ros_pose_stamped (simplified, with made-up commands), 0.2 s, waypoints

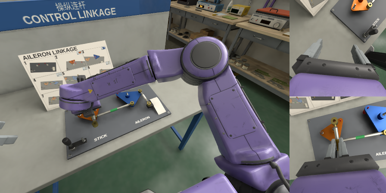R 522 80 120, 51 4 -86, 8 -100 1, 11. L 492 368 148, 32 -42 -85, -79 -61 0, 94. Base. Head -20 46. Camera 126 -27 543, 65 -24 -72, -34 -94 0
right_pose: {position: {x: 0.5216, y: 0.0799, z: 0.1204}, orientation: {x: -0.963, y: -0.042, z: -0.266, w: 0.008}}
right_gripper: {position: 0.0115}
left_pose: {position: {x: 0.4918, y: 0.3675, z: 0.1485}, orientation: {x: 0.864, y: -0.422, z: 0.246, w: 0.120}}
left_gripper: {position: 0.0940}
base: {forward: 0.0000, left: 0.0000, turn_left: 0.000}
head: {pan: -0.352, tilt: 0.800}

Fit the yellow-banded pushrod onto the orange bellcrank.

right_pose: {position: {x: 0.5066, y: 0.1493, z: 0.0884}, orientation: {x: -0.962, y: -0.053, z: -0.268, w: 0.015}}
right_gripper: {position: 0.0004}
base: {forward: -0.0001, left: 0.0000, turn_left: 0.001}
